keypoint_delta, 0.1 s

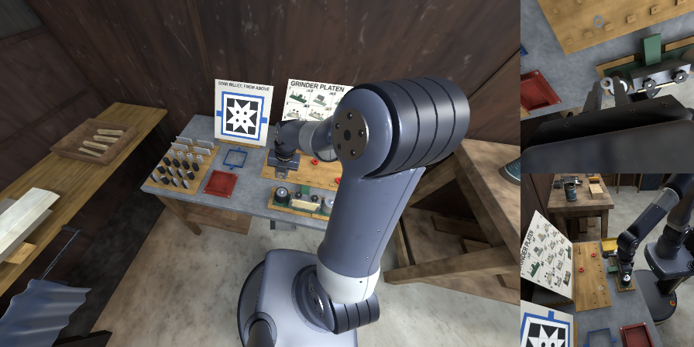R 84 571 405, 0 100 0, 97 0 -23, 22. Base. Camera 703, 0 81 59, 100 0 0

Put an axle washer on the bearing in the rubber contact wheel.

R504493465509501496491501500 B500500500
